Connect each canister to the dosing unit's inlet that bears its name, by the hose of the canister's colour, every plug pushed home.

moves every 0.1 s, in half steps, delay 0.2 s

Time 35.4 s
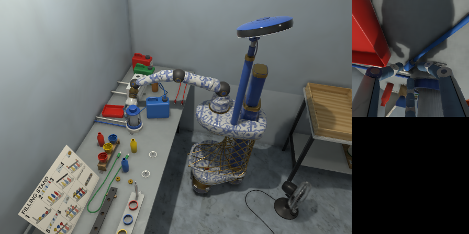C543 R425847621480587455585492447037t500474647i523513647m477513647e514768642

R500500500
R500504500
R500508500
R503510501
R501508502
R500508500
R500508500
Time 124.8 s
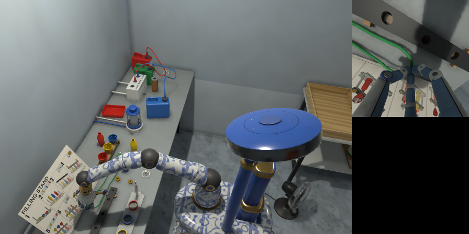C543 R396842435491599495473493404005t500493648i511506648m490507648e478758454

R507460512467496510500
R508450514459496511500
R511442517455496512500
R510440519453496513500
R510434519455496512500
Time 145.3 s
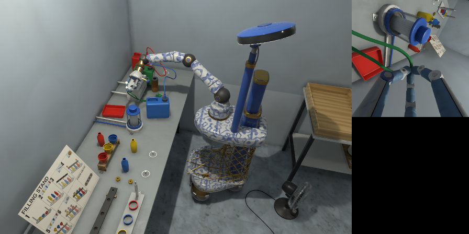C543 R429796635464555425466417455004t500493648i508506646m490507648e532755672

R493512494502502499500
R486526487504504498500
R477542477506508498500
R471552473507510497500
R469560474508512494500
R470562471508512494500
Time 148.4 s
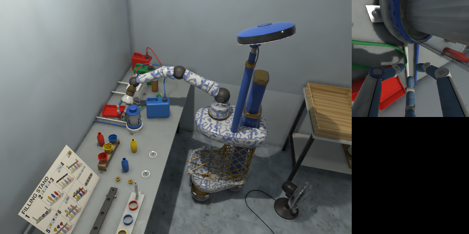C543 R415837619464582456437444447027t500478646i519511646m481511646e516765648

R502488504
hold
hold
R506486519
R513470542501502497500
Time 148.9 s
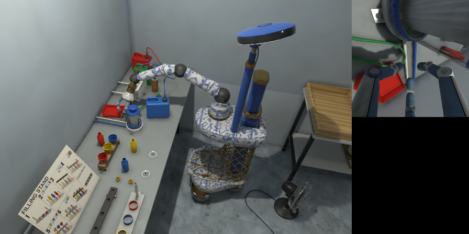C543 R416832620464582456437444447036t500474646i523513647m478513646e517762649

R523452564506516493500
R527446575512532486500
R534446575516542482500
R538452571517544480500
R545458566519546479500
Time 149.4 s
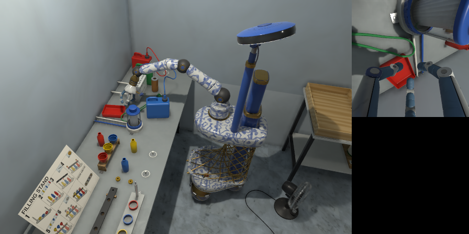C543 R421821636464588468423453456036t500474646i523513647m478513646e524751650

R550464561519548479500
R555470557521550478500
R560476555521550478500
R565482555520548476500
R569488556519548477500
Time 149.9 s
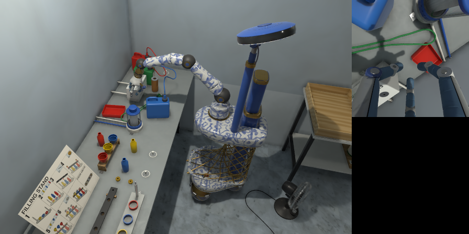C543 R435813653473596497404473488036t500474646i523513647m477513646e531739642

R571496555519548479500
R573502554519546479500
R573512556519546479500
R571522559519546479500
R568540563517540480500
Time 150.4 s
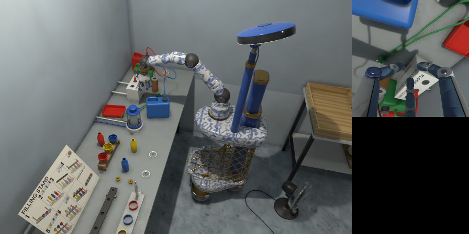C543 R453812668495598519404490526036t500474646i523513647m477513646e534734637

R565558566515532483500
R559576568509520490500
R551586565
R539582557
R530572546
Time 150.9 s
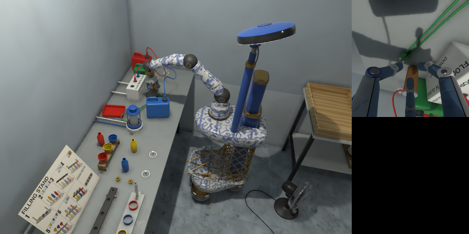C543 R468826683511595528412497547036t500474646i523513647m477513646e532736638

R520554533
R514536522
R507518510
R502506504
hold
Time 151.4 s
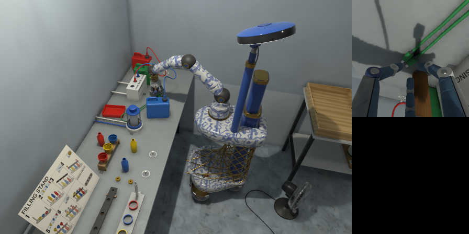C543 R474841693511595528412497547036t500474646i523513647m477513646e530740643

hold
R492500497503500501500
R483502492505502502500
R475508487510502502500
R470514486515504505500
R471522488518504506500
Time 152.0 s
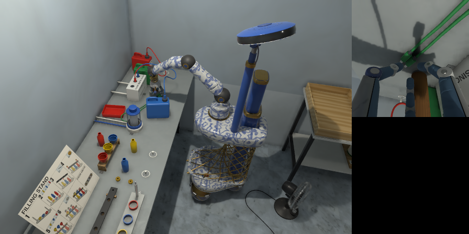C543 R473842693511595529412495548036t500474646i523513647m477513646e529741643

R476526489516504506500
R483530492
R490528496505502502500
R493522499
R498516496
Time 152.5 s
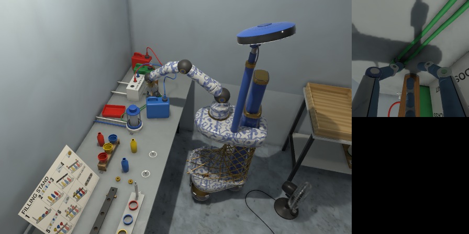C543 R466847690508591540414486549036t500474646i523513647m477513646e523746636

R512508493
R521502489
R524500494
R519500505
R518500516
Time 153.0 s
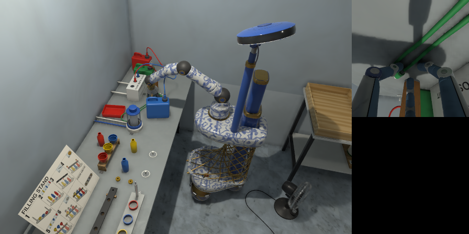C543 R468851688508591541414485550036t500474646i522513646m477513646e523747635

R515500524500500496500
R509498527502502480500
R503496527503504466500
R501496517504502474500
Rt500502500i498499500m502499500
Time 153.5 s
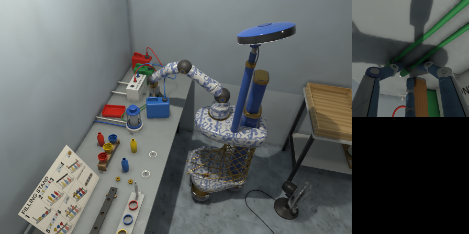C543 R472851692513590541414490550036t500474646i522513646m477513646e523747636

R502504499501500497500t500504500i496498500m504498500
R500510500t500504500i496498500
R498512501t500504500i496498500m504498500
R500512500t500504500i498498501m504498500
R500514500t500504500i499498501m504498500
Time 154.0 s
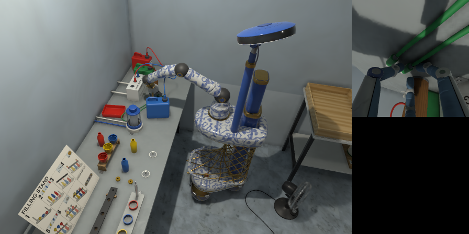C543 R472851695524587543414499551028t500477646i518511646m480511646e519753638

R503516501t500504500i500498502m504498500
R503514503t500499500i506501502m504498500
R503514503m504498500
Rm504497500
R503510501t500516493i488490493m518489488
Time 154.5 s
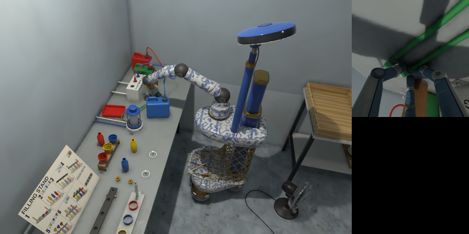C543 R472853694524587543414499551016t500480646i509508643m486508647e518754638

R503494501t500531482i472481477m534480469
R501474502t500540469i463476458m542475450
R501450502t500538472i467477463m535476459
R500434500t500533478i471480471m528478469
R500426500t500529482i474482477m524480475
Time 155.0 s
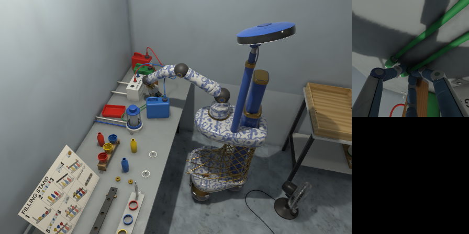C543 R472851695524587542414499551008t500482646i506507642m496508642e519753638

R500424500
R500450500
R500480500
hold
hold
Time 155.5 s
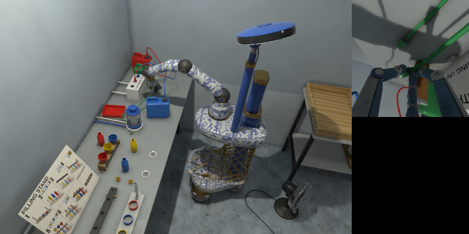C543 R472834694524587543414499550008t500483645i506507642m496509642e524745637

R501480497499502503500
R500458496496502506500
R501440493488506518500
R501436493480512530500
R500436494477516538500t500531480i473481474m526478472
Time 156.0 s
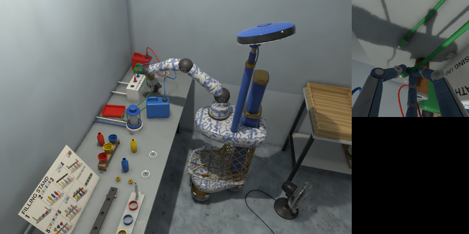C543 R472830694523588541414498551008t500483645i506507642m496509642e526743637

R495442493475516539500t500534477i469479469m529477467
R489448494473516540500t500537473i466477463m532475461
R485452495474516541500t500538471i465477460m533474458
R482456494474516541500
R481460495474516541500
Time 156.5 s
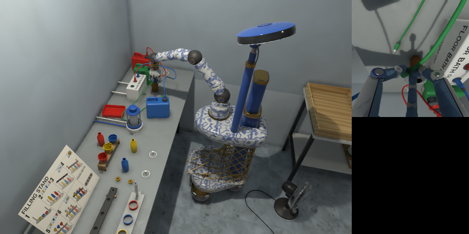C543 R470815692497598522424484563008t500483645i506507642m496509642e541730642

R472464496474516541500
R468466496474516541500
R463468494474514541500
R458472494474514541500
R453474496474516541500
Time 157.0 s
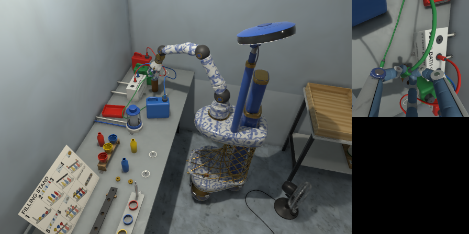C543 R463804690464593503442476578008t500483645i506507642m496509642e552724646

R448476496474516541500
R443480494474514541500
R439484493474514541500
R434486493474514541500
R430490495475514539500
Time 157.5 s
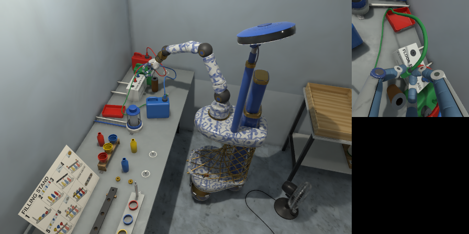C543 R450796688433574490463478590008t500483645i506507642m497509642e556723652

R420502495482512529500
R413516493489508520500
R424534491494504511500
R444548491
R465546493
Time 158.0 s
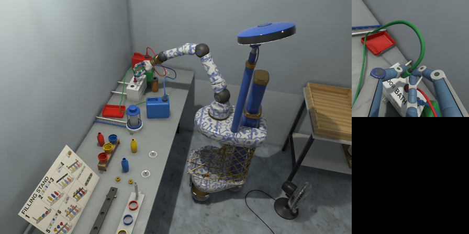C543 R430795686415551488478486597008t500483645i506507642m497509642e551730662

R479536496501500502500
R493520499
hold
R500500500
hold
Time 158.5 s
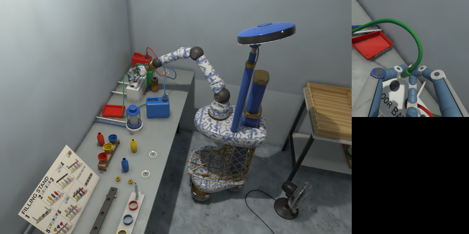C543 R422804685413549488479486597008t500483645i506507642m497509642e544738666

hold
hold
R507506506496502502500
R514514512492502501500
R518526516489502500500
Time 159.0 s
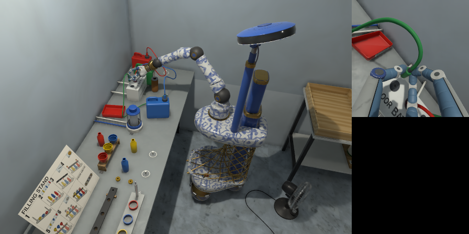C543 R422804685413548488479487597008t500483645i507507642m497509642e544738666

R517532515491502499500
R513532510494502500500
R507528506
R503522501498500501500
R500518500
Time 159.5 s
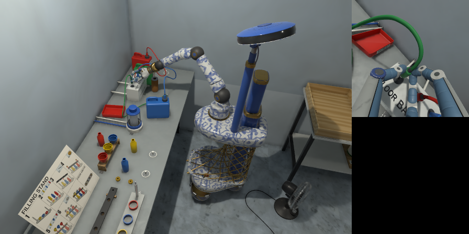C543 R425811689413547487481493598008t500483645i507506642m497509642e546740671

R500514500
R500514500
R502514499
R500514500
R500514500
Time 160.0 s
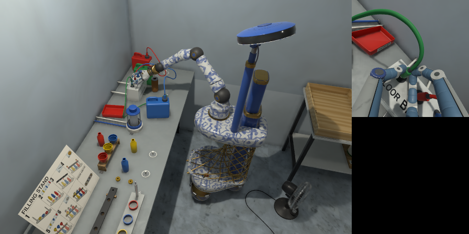C543 R425816689413547486481493598008t500483645i507506642m497509642e545743673

hold
hold
hold
hold
hold
